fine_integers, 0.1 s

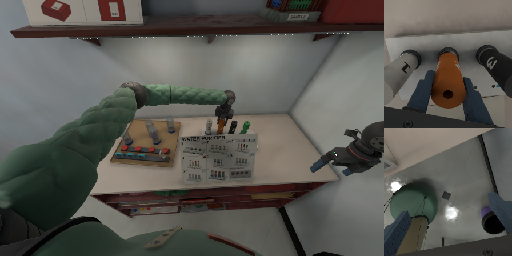R 437 -500 316, 0 0 -100, 0 -100 0, 110. L 816 -120 152, 0 1 -100, -24 -97 -1, 38. Base. Head 7 47. Camera 139 3 818, 67 8 -74, 12 -99 0
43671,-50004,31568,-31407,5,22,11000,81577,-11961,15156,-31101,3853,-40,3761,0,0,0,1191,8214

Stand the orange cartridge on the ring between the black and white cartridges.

43800,-50032,31573,-31415,2,16,11000,81502,-11898,13869,-31125,3850,99,2448,1,-4,1,1193,8207
